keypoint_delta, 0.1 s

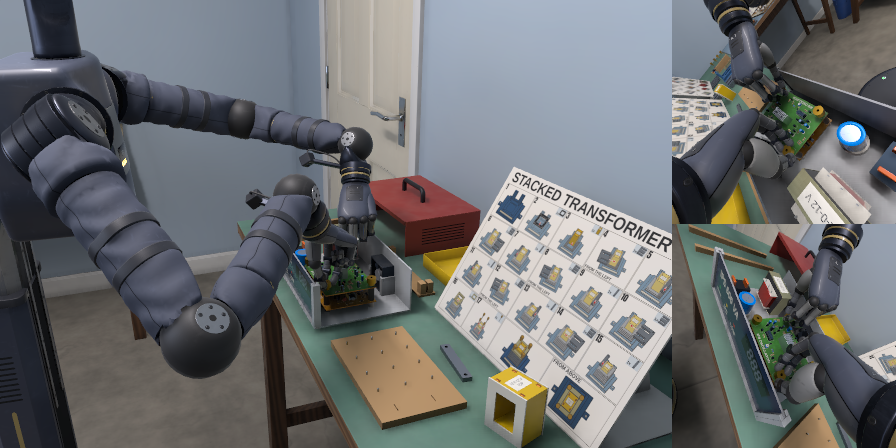R -26 504 997, -1 100 -1, 52 1 85, 8, tips 13 35 123, 24 57 125, 6 58 124, -10 41 57, -21 40 52. L 18 504 1129, 0 100 1, 3 -1 100, 8, tips 16 -35 124, 24 -58 125, 5 -58 124, -9 -41 58, -21 -40 52. Base. Camera 1397, -1 37 93, 100 2 0

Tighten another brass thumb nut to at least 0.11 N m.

R499499500504500510500500494t506518494i498492497m500494497r499501499l500500500 L501499500501500490497500505t499484494i498508497m501506497r499499499l500499499
